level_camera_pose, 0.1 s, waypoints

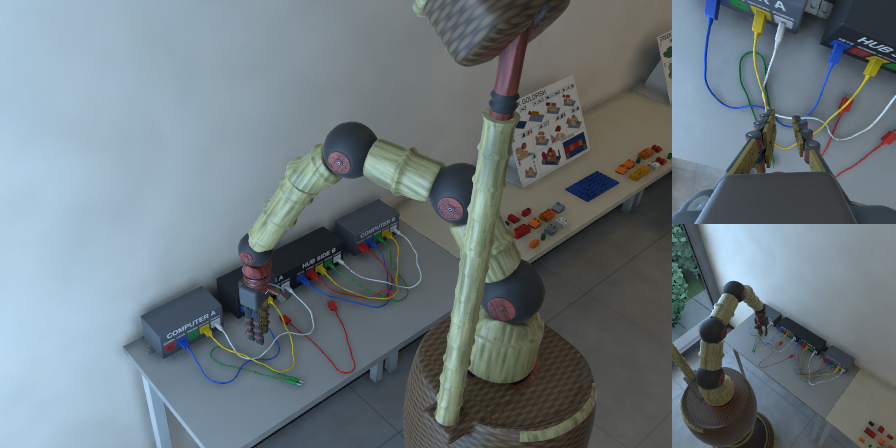R -162 1338 1289, 0 100 1, 48 -1 88, 27. Base. Camera 1423, 2 61 79, 100 -3 0
R459834572500600501548499588027 B500500500

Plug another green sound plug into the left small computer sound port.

R458837560499600501546500589027
